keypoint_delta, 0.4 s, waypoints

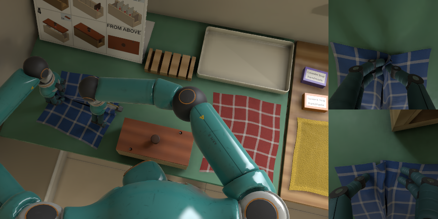R -217 1102 357, 1 100 4, -34 4 -94, 64, tips 0 -38 146, 12 46 147, -12 40 147. L -391 1104 414, -1 100 -1, 34 1 94, 0, tips 0 13 144, 12 -4 145, -12 -5 145. Base. Camera 1121, -1 95 31, 100 1 0

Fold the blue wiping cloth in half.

R504503509496500488507500518t500500500i500487500m500498500 L500503500501501504498501496t500502501i500498501m500498501 B500500500
